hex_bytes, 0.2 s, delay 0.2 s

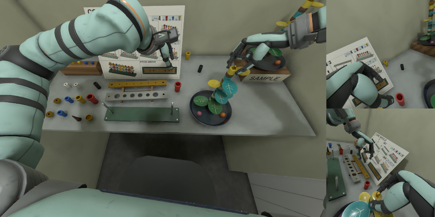R 207 240 258, -34 91 -22, -54 1 84, 10, tips 12 23 105, 13 54 105, 6 38 53. L 21 261 317, 42 91 -4, -11 0 -99, 23, tips 13 -15 105, 13 -64 105, 5 -36 62. Base. Camera 465, -2 89 46, 100 3 0

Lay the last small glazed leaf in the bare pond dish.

800800800800800800CEC8007D6803800827802800800800800800800800800800AEC800800800800800800800800800800800800
